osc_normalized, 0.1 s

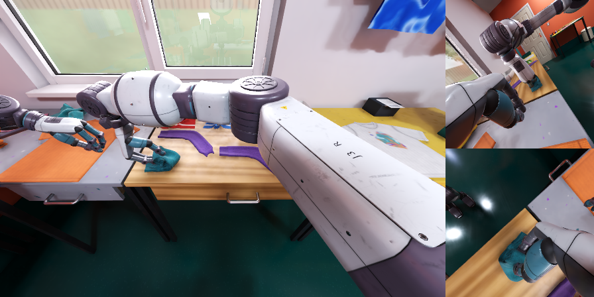R 681 254 811, 18 -75 -64, -16 62 -77, 11, tips 21 41 153, 30 72 154, 6 72 154. L 700 496 836, 8 -36 -93, -20 91 -37, 0, tips 19 -52 152, 30 -65 155, 6 -65 154. Base. Head 0 42. Camera 264 0 1224, 74 0 -67, 0 -100 0

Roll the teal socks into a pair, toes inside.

[0.000, 0.013, 0.009, 0.030, 0.008, 0.001, 0.37, 0.001, -0.010, 0.002, 0.000, 0.000, 0.000, 0.000, 0.011, 0.003, 0.000, 0.000, 0.000, 0.000, 0.000, 0.000, 1.00, 0.000, 0.000, 0.000, 0.000, 0.000, 0.000, 0.000, 0.000, 0.000, 0.000, 0.000, 0.000, 0.000, 0.000]
